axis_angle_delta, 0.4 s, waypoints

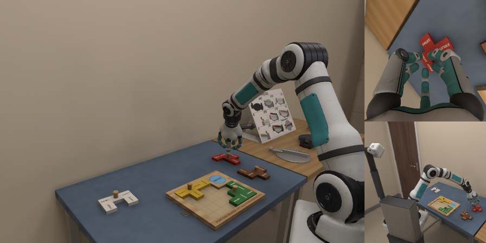R 487 -506 86, 12 -47 -88, 47 80 -36, 31, tips 0 -23 146, 22 -8 147, 14 19 147, -13 19 147, -22 -7 146. Base. Camera 177 674 561, 42 -86 -29, -90 -44 3

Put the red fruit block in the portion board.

position: 0.3 -1.0 -0.8; rotation: -0.41 0.91 0.08 2.2; gripper: 3.1; thumb: 0.0 0.0 0.0; index: 0.0 0.0 0.0; middle: 0.0 0.0 0.0; ring: 0.0 0.0 0.0; little: 0.0 0.0 0.0
base: 0.0 0.0 0.0
